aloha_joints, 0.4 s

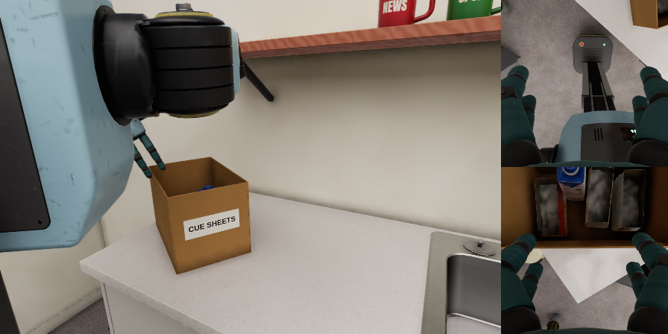R joints 95 12 -100 84 -99 99 50, 502 -69 242, 14 -36 -92, -93 -36 0, 99, tips 19 -57 131, 19 58 131, -19 58 131, -19 -58 131. L joints 131 37 -86 112 -48 102 -9, 319 93 483, 0 0 -100, 0 -100 0, 112, tips 19 66 131, 19 -66 131, -19 -66 131, -19 66 131. Torso joints 887. Camera -282 -272 454, 95 -7 -29, -8 -100 -4
[2.284, 0.642, -1.506, 1.952, -0.844, 1.787, -0.157, 1.00, 0.019, 0.066, 0.131, 0.019, -0.066, 0.131, -0.019, -0.066, 0.131, -0.019, 0.066, 0.131, 1.662, 0.211, -1.739, 1.467, -1.726, 1.735, 0.869, 0.89, 0.019, -0.057, 0.131, 0.019, 0.058, 0.131, -0.019, 0.058, 0.131, -0.019, -0.058, 0.131, 0.887]

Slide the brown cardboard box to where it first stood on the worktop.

[2.284, 0.641, -1.506, 1.950, -0.845, 1.786, -0.158, 1.00, 0.019, 0.066, 0.131, 0.019, -0.066, 0.131, -0.019, -0.066, 0.131, -0.019, 0.066, 0.131, 1.537, 0.049, -1.851, 1.427, -1.812, 1.694, 1.032, 0.89, 0.019, -0.058, 0.131, 0.019, 0.058, 0.131, -0.019, 0.058, 0.131, -0.019, -0.058, 0.131, 0.887]
